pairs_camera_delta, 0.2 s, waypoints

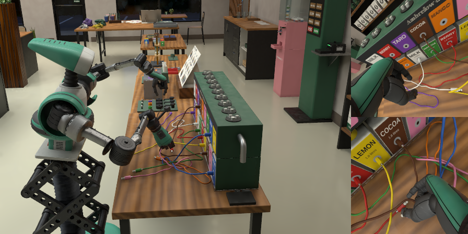R -25 135 1895, 24 37 90, 53 73 -44, 15, tips 14 24 125, 15 64 126, 6 43 74, -10 40 67, -21 39 59. L -85 -135 2070, 2 93 36, -97 10 -21, 13, tips 15 -27 124, 15 -67 126, 6 -44 74, -10 -40 66, -21 -39 60. Base. Camera 875, -2 -93 -36

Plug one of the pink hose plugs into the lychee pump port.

R: position x=+0 y=+0 z=+0 rotation rx=+0.0 ry=+0.0 rz=+0.0 grip=-4 thumb thumb_x=+1 thumb_y=+4 thumb_z=-1 index index_x=+0 index_y=+0 index_z=+0 middle middle_x=+0 middle_y=+0 middle_z=+0 ring ring_x=+0 ring_y=+0 ring_z=+0 little little_x=+0 little_y=+0 little_z=+0 | L: position x=+0 y=+0 z=+0 grip=+1 thumb thumb_x=+0 thumb_y=+1 thumb_z=+0 index index_x=+0 index_y=+0 index_z=+0 middle middle_x=+0 middle_y=+0 middle_z=+0 ring ring_x=+0 ring_y=+0 ring_z=+0 little little_x=+0 little_y=+0 little_z=+0 | base forward=+0 left=+0 turn_left=+0.0
